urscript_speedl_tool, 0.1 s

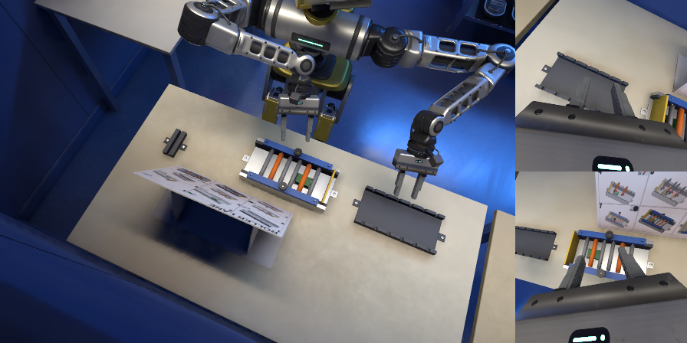R 120 933 514, -3 74 -67, -100 -1 3, 60. L 437 978 355, -13 71 -69, -98 0 19, 39. Base. Camera 1979, 1 92 40, 100 -1 0

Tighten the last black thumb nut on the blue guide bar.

speedl(in_tool([0.016, 0.004, -0.008, -0.07, 0.19, 0.20]), a=5) # right
rq_move(115) # right
speedl(in_tool([0.000, 0.000, 0.000, 0.00, 0.00, 0.00]), a=5) # left
rq_move(164) # left
set_base([0.000, 0.000, 0.00])
